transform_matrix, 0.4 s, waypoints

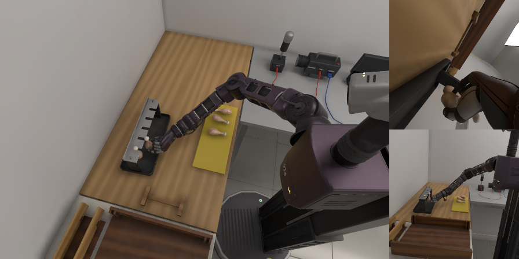R 586 -242 957, 97 -5 -24, 5 100 0, 18, tips 12 18 104, 13 60 105, 5 37 52, -8 36 47, -18 35 43. Base. Camera 401 222 1856, -1 -52 -85, -100 0 1
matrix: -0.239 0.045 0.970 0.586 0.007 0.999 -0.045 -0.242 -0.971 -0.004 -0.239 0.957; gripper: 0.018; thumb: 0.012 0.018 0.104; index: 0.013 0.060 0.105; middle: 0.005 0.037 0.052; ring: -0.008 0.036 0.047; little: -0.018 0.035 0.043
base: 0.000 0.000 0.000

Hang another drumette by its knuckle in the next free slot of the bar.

matrix: -0.240 0.047 0.970 0.614 0.008 0.999 -0.047 -0.249 -0.971 -0.004 -0.240 0.955; gripper: 0.003; thumb: 0.013 0.026 0.103; index: 0.014 0.051 0.103; ring: -0.008 0.035 0.047
